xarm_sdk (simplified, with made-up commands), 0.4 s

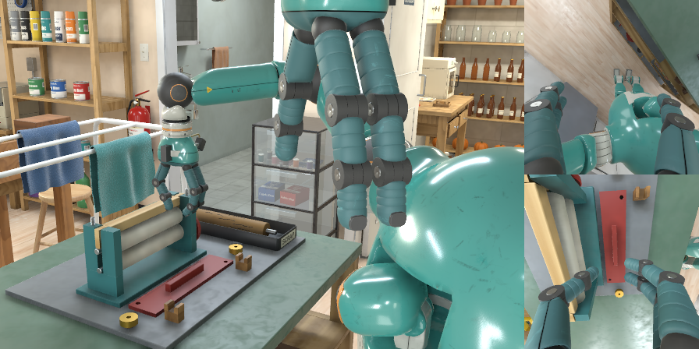R 320 -554 1048, 0 1 -100, -72 70 0, 36, tips 0 -27 146, 12 26 146, -12 26 146. L 316 196 1325, 0 0 -100, 0 -100 0, 126, tips 0 75 145, 12 -74 147, -12 -74 147. Base. Camera 449 521 1416, -26 -93 -27, -96 27 1
right.set_servo_cartesian([319.6, -554.2, 1048.5, 179.7, 0.2, -134.3])
right.set_gripper_position(241)
right.move_thumb(0.0, -26.9, 145.5)
right.move_index(11.5, 26.0, 146.4)
right.move_middle(-11.5, 25.9, 146.4)
left.set_servo_cartesian([316.0, 195.9, 1325.0, -180.0, 0.0, 0.1])
left.set_gripper_position(850)
left.move_thumb(0.0, 75.1, 145.4)
left.move_index(11.5, -74.1, 146.5)
left.move_middle(-11.5, -74.1, 146.5)
base.move(0.0, 0.0, 0.0)

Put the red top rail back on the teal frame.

right.set_servo_cartesian([312.0, -547.1, 960.9, 179.5, 0.1, -134.5])
right.set_gripper_position(243)
right.move_thumb(0.0, -26.4, 145.5)
right.move_index(11.5, 26.1, 146.3)
right.move_middle(-11.5, 26.0, 146.3)
left.set_servo_cartesian([316.4, 195.4, 1325.4, -180.0, -0.1, 0.1])
base.move(0.1, 0.0, 0.0)
